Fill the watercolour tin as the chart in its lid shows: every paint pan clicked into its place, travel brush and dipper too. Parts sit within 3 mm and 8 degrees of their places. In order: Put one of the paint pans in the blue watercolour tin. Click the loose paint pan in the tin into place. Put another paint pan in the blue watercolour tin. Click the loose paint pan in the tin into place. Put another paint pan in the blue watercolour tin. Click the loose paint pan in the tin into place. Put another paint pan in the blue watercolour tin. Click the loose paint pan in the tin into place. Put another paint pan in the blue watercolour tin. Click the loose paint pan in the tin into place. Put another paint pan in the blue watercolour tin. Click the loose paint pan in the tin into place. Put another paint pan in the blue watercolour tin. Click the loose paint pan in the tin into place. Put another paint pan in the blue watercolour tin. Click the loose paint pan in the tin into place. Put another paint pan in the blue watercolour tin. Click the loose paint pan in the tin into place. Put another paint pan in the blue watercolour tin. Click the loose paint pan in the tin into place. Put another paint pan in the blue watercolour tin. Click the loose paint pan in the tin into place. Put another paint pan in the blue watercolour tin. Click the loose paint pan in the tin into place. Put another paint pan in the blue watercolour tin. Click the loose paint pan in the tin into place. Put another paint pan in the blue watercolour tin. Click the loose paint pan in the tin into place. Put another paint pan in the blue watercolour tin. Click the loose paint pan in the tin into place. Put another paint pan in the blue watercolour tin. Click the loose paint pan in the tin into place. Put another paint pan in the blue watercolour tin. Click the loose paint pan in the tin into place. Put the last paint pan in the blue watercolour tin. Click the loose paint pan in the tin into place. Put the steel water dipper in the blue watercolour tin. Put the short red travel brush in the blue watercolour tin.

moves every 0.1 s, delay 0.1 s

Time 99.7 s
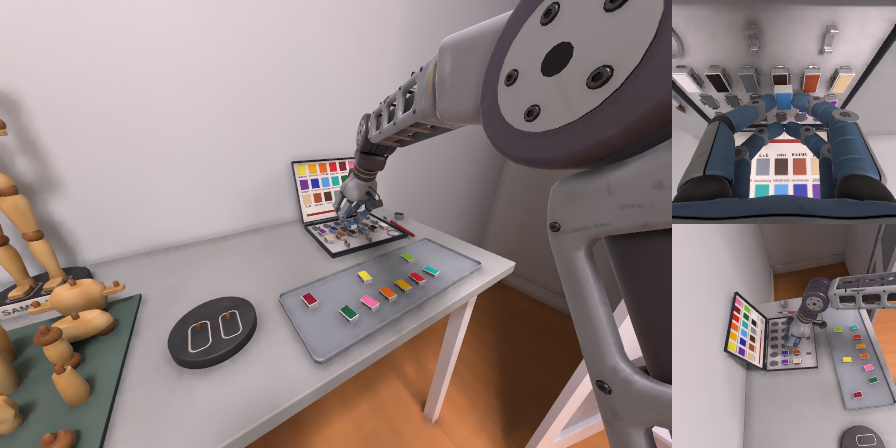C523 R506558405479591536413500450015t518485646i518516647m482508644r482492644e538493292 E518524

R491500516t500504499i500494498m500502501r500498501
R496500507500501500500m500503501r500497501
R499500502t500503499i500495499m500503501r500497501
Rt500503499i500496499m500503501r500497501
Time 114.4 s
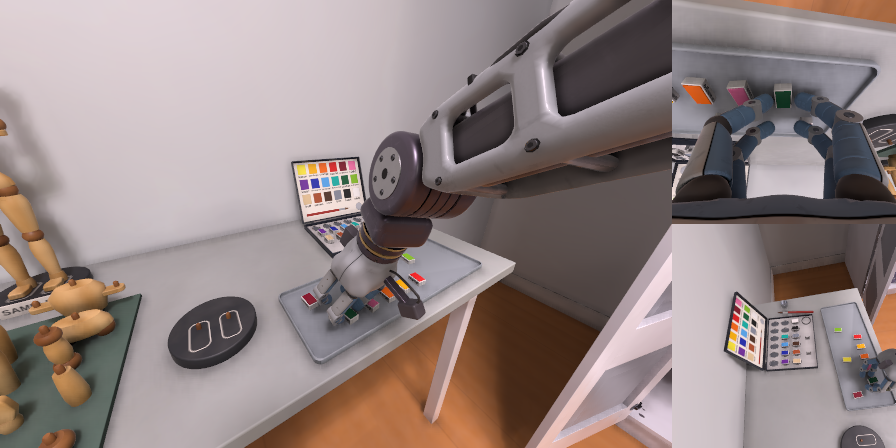C523 R503566324473591532423500436019t518483647i518517647m482518647r482482647e554472224 E518524

R500502500t500513494i500480492m500482492r500519492
Rt500519491i500472486m500474487r500526487
Rt500517492i500475488m500481490r500520490
Rt500516493i500476489m500487494r500513494
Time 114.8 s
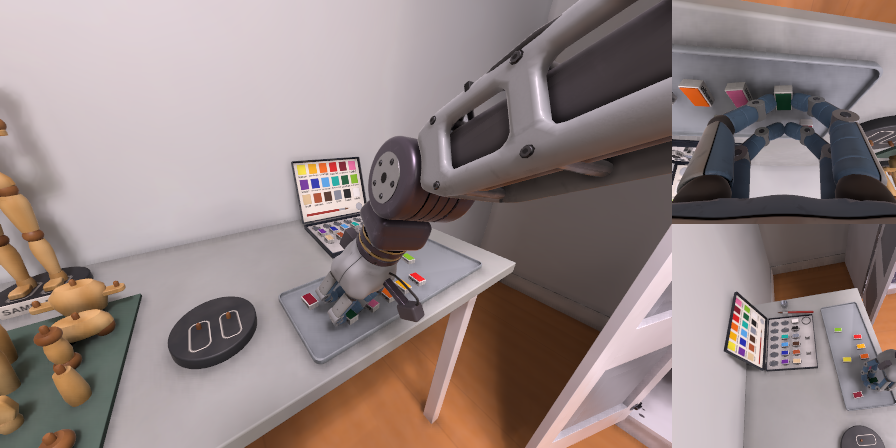C523 R503566325473591532423500436013t518486646i518515646m482506642r482495642e554472224 E518524

R500497500t500514494i500479491m500490496r500510495
R500489500t500514495i500480492m500491497r500509496
R501480506500500500500t500511496i500484494m500494498r500506498
R503473515500501500500t500506498i500490497m500500501r500500501
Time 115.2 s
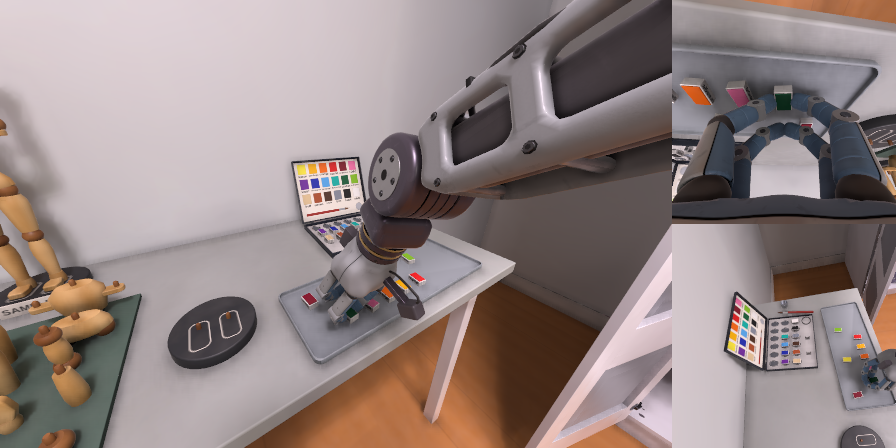C523 R503563325473591532423500436014t518485646i518515646m482506643r482494643e555472223 E518524

R506478529500503500500t500504499i500493498m500503502r500497502
R509488543500503500500t500503499i500494499m500504502r500496502
R510499552500503500500i500495498m500504501
R511502555500503500500
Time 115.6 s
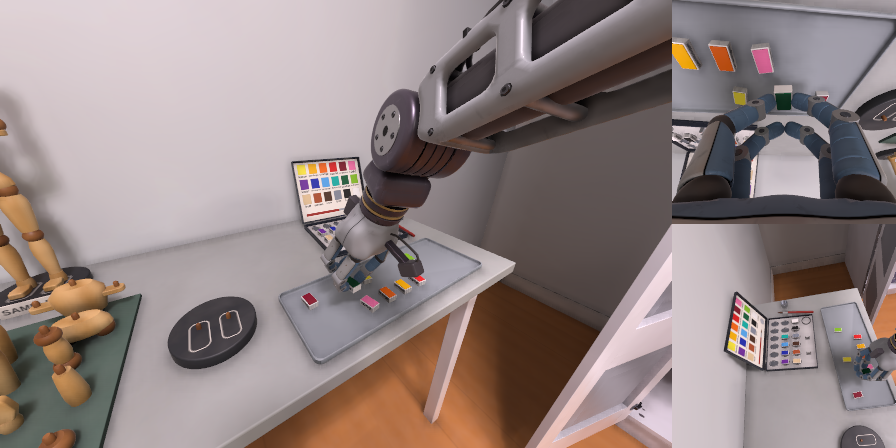C523 R506556338474591533422500438015t518485647i518516647m482509645r482491645e551471234 E518524

R510502555500503500500
R511502555500503500500t500503499m500501500r500498500
R511502555501503500500i500495499m500501500
R511501555501503500500r500499500
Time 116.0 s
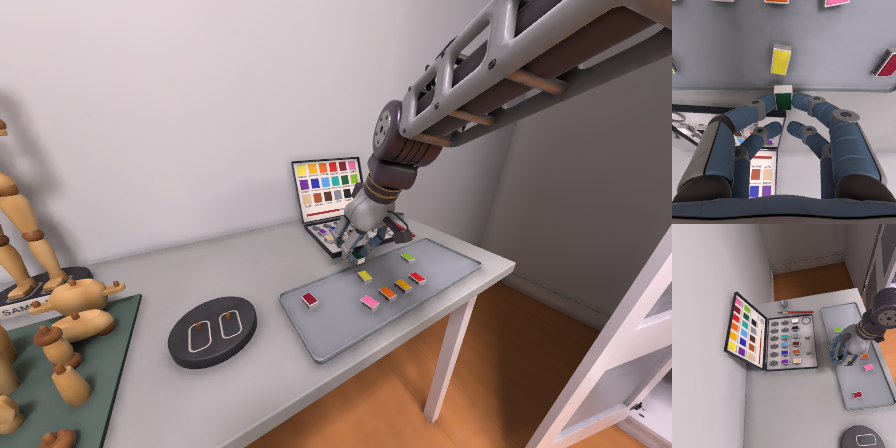C523 R510557363475591533419499442016t518484647i518516646m482511645r482489645e546474253 E518524

R510501555501503500500
R510502555501503500500t500504499i500494498m500499500r500501500
R511502555501503500500i500493497r500502499
R511502554500504500500t500506498i500492497m500497499r500503499
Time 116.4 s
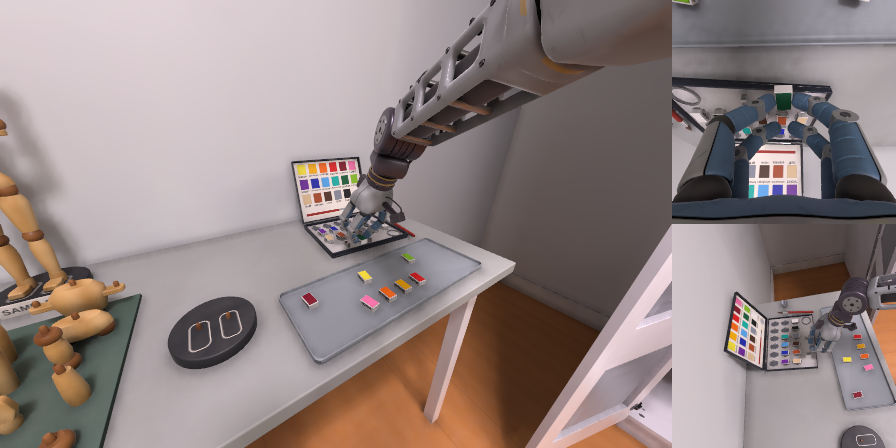C523 R514557383476591535417499444016t518484647i518516647m482511645r482489645e545481273 E518524

R511502555t500505498i500494498m500499500r500501500
R510502555501503500500
R510502552501503500500
R509501546501504500500t500504499i500495499m500501501r500499501
